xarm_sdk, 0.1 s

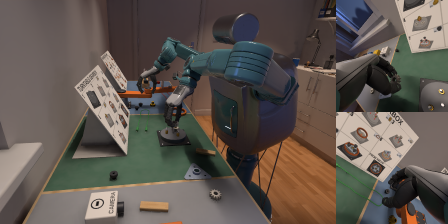R 499 -249 133, 1 0 -100, 94 -34 1, 42, tips 15 18 124, 24 75 125, 7 75 125. L 483 138 128, -1 0 -100, -79 -61 0, 26, tips 15 -24 124, 24 -63 126, 6 -67 125. Base. Camera 716 755 440, -30 -87 -38, -95 30 5
right.set_servo_cartesian([499.4, -249.0, 133.1, 179.7, -0.1, 70.0])
right.set_gripper_position(371)
right.move_thumb(14.9, 18.1, 124.2)
right.move_index(24.2, 74.9, 125.2)
right.move_middle(6.8, 75.1, 125.4)
left.set_servo_cartesian([482.7, 138.0, 128.1, 179.8, 0.3, -52.4])
left.set_gripper_position(233)
left.move_thumb(15.3, -23.5, 124.2)
left.move_index(23.6, -63.0, 125.7)
left.move_middle(6.3, -66.7, 124.6)
base.move(0.0, 0.0, 0.0)

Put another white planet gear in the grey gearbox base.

right.set_servo_cartesian([499.3, -248.7, 133.5, 179.8, 0.0, 70.0])
right.set_gripper_position(372)
right.move_thumb(15.0, 18.0, 124.3)
right.move_index(24.2, 75.0, 125.2)
right.move_middle(6.8, 75.0, 125.4)
left.set_servo_cartesian([482.4, 138.6, 128.1, 179.8, 0.2, -52.4])
left.set_gripper_position(102)
left.move_thumb(16.3, -32.1, 122.4)
left.move_index(22.6, -56.9, 123.9)
left.move_middle(6.6, -64.8, 124.1)
base.move(-29.9, 32.6, -4.8)
